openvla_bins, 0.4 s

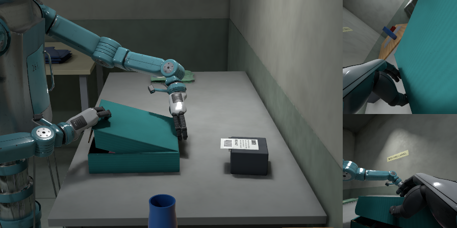R -233 17 1514, 26 5 96, 82 -55 -19, 37, tips 15 20 125, 21 72 125, 4 72 125. L 30 66 1608, 16 95 28, -10 -26 96, 47, tips 14 -16 124, 21 -77 125, 4 -77 125. Base. Camera 681, -1 -94 -35

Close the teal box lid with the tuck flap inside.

133 130 129 128 128 128 57 128 129 128 128 128 128 128 128 128 128 128 128 128 128 128 124 129 128 128 128 128 128 128 128 128 128 128 128
